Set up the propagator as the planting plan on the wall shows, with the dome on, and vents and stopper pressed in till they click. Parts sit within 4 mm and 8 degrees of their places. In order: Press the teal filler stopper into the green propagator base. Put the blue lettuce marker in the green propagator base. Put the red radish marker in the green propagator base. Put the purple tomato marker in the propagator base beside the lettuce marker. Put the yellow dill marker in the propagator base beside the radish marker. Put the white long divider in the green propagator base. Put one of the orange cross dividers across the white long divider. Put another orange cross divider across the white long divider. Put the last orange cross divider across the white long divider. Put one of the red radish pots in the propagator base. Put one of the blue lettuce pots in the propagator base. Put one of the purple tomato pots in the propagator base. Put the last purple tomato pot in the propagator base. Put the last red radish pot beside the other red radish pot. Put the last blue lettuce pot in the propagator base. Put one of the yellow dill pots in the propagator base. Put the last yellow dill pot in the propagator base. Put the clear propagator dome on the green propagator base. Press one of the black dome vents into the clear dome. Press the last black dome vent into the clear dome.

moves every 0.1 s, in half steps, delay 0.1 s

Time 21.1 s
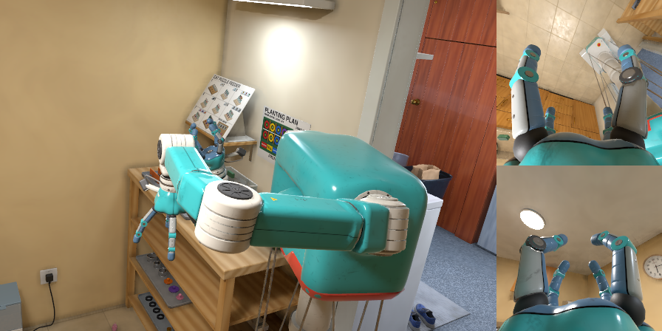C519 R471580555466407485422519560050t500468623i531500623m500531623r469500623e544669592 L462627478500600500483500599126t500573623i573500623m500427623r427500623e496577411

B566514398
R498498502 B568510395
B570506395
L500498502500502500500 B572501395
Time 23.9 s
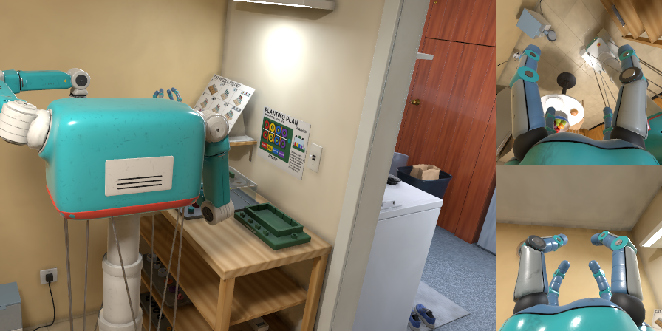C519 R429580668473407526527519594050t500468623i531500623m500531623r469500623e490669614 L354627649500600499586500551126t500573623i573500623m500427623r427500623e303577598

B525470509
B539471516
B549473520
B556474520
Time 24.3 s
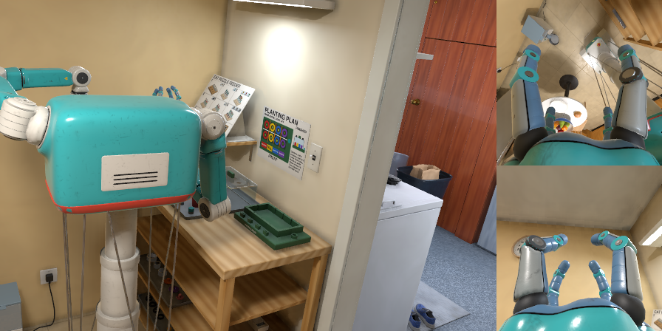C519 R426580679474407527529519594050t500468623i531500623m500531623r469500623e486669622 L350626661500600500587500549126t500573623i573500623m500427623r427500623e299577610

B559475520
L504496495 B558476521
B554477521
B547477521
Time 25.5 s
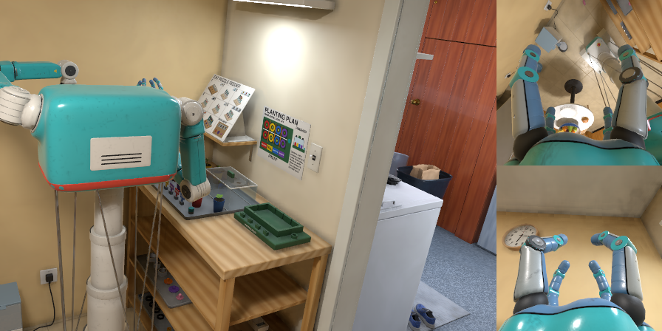C519 R404580713473408526526519595050t500468623i531500623m500531623r469500623e466669659 L329627692500600499585500552126t500573623i573500623m500427623r427500623e279577641

hold
hold
hold
hold
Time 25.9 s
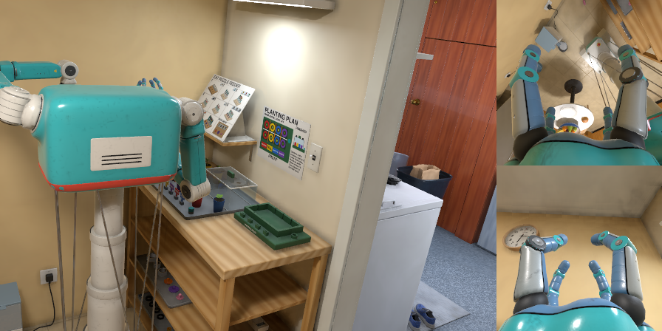C519 R404580712473407526526519595050t500468623i531500623m500531623r469500623e465669659 L329627692500600500585500552126t500573623i573500623m500427623r427500623e279577641

B500500500 E493501
E471504
E438508
E409512
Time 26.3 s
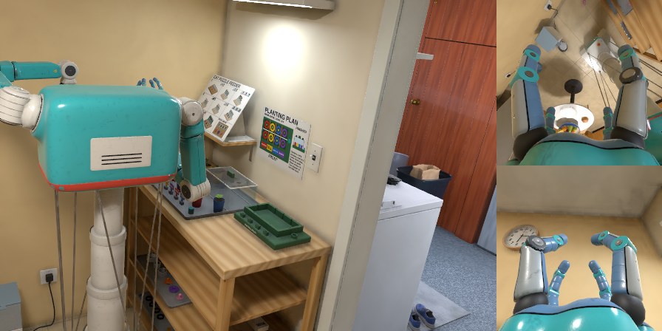C519 R404580712473407526526519595050t500468623i531500623m500531623r469500623e465669659 L329627692500600499585500552126t500573623i573500623m500427623r427500623e279577641

E393514
E398514
E423510
hold
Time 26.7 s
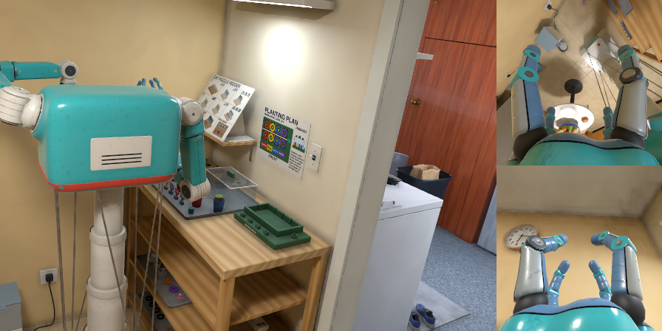C519 R404580712473407526526519595050t500468623i531500623m500531623r469500623e465669659 L329627692500600499585500552126t500573623i573500623m500427623r427500623e279577641

hold
hold
hold
hold
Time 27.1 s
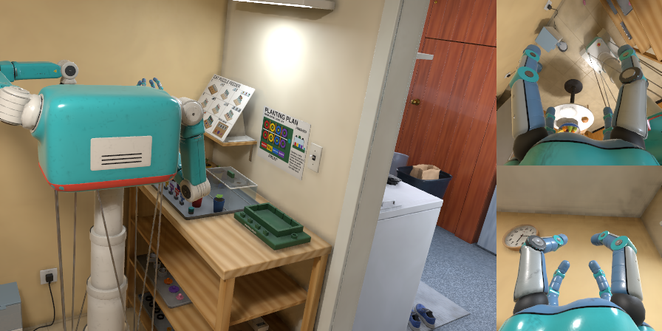C519 R404580712473407526526519595050t500468623i531500623m500531623r469500623e465669659 L329627692500600499585500552126t500573623i573500623m500427623r427500623e279577641

hold
hold
R500498500
R499504506499504494500
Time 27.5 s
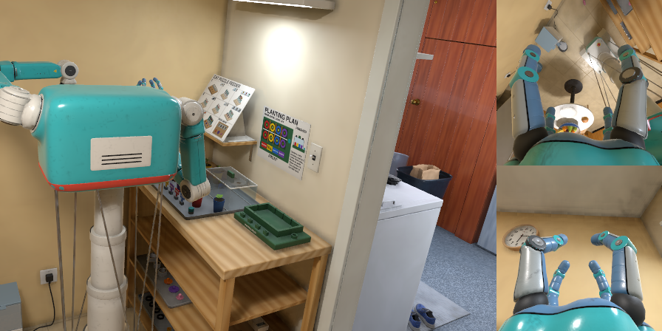C519 R404580712473407526526519595050t500468623i531500623m500531623r469500623e465669659 L329627692500600499585500552126t500573623i573500623m500427623r427500623e279577641

R498516517494508485500
R497532530490514474500e537492493
R497550542487520462500e554488493
R500568551484526450500e566484491
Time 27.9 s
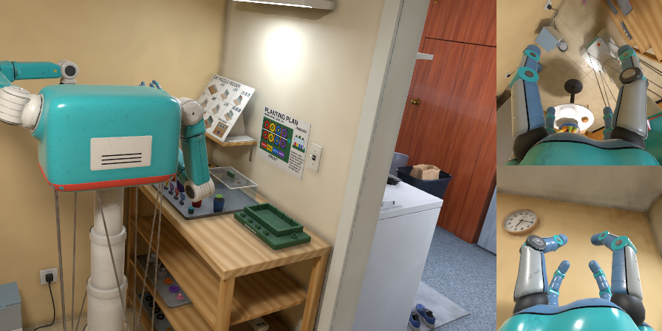C519 R403585717462414534537519591050t500468623i531500623m500531623r469500623e470668659 L329627692500600499585500552126t500573623i573500623m500427623r427500623e279577641

R504586561483528438500e575476488
R515604562483528428500e585466486
R528620559483528418500e592456482
R543634552482526408500e597446483
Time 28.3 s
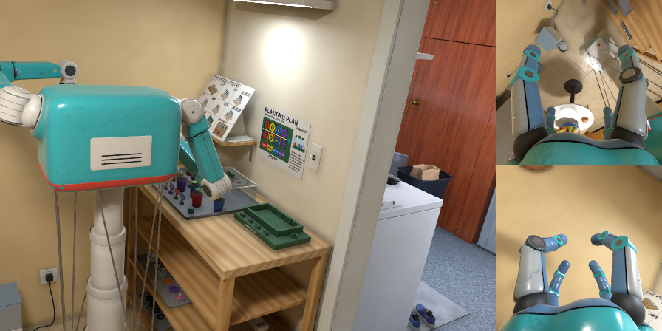C519 R404607731436445553561505579050t500468623i531500623m500531623r469500623e486662656 L329627692500600499585500552126t500573623i573500623m500427623r427500623e279577641

R561642539485520401500e597436485
R578644525486510396500e595424486
R594638507485500395500e588414490
R609628491483492393500e581408493
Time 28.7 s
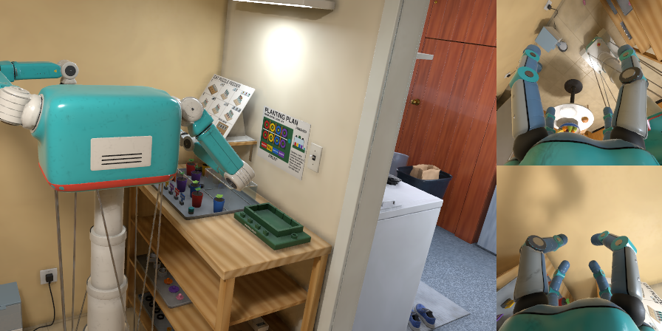C519 R416636739424498565562470572050t500468623i532500623m500531623r468500623e507648653 L329627692500600499585500552126t500573623i573500623m500427623r427500623e279577641

R619612474482482395500e572404500
R624592459481472402500e561400506
R623570448478466409500e550400513
R618548443474462416500e540404519
